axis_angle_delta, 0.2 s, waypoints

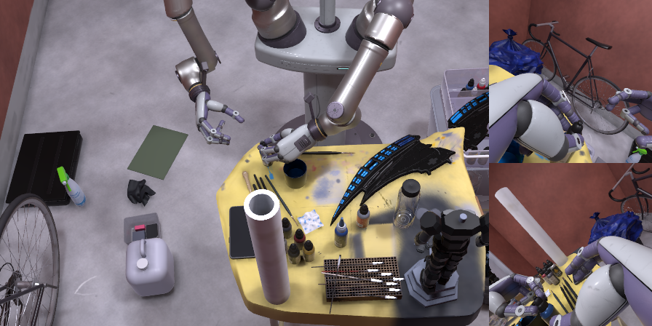R 522 -214 124, 30 92 -26, 95 -30 5, 65, tips 17 11 137, 26 92 138, 6 92 138, -11 31 88. L 560 -110 112, -28 -75 -59, -93 37 -3, 13, tips 17 -36 137, 24 -66 137, 5 -67 138, -11 -28 70. Camera 1478 159 1423, -53 -20 -82, -19 98 -11

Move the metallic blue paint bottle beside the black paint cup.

right position: 0.0 0.0 0.0; rotation: 0.85 0.40 -0.34 0.2; gripper: 6.5; thumb: 0.0 0.0 0.0; index: 0.0 0.0 0.0; middle: 0.0 0.0 0.0; ring: 0.0 0.1 0.0
left position: -0.6 -0.2 -0.4; rotation: 0.00 0.00 -1.00 1.0; gripper: 0.0; thumb: 0.0 -1.4 -0.4; index: -0.1 0.6 -0.2; middle: 0.0 0.9 -0.4; ring: 0.0 0.0 0.0
